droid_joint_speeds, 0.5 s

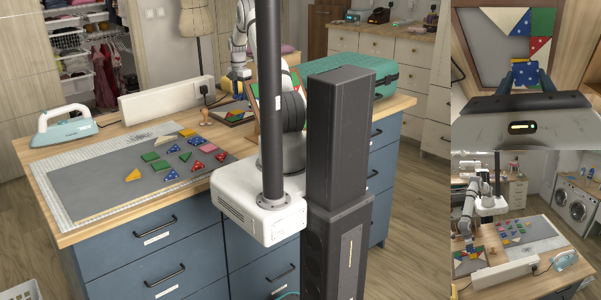R joints 24 51 72 0 58 60, 666 -273 89, -1 1 -100, -100 -9 0, 53. Torso joints 593. Base. Camera -760 692 683, 77 -46 -45, -55 -83 -8

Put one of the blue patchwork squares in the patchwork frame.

[0.07, 0.20, -0.34, 0.00, 0.14, 0.10, 0.55, 0.000, 0.000, 0.000, 0.000]
